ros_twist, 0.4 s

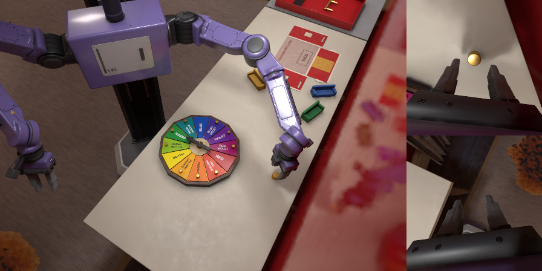R 488 -340 154, 38 -9 -92, -22 -97 0, 41. L 605 459 66, -1 0 -100, 100 1 -1, 52. Base. Camera 981 53 1029, -52 15 -84, 27 96 0

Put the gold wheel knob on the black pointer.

right_twist: {linear: {x: 0.000, y: 0.000, z: 0.000}, angular: {x: 0.00, y: 0.00, z: 0.00}}
right_gripper: {position: 0.041}
left_twist: {linear: {x: 0.000, y: -0.001, z: -0.001}, angular: {x: 0.00, y: 0.00, z: 0.00}}
left_gripper: {position: 0.052}
cmd_vel: {linear: {x: 0.000, y: 0.000}, angular: {z: 0.000}}
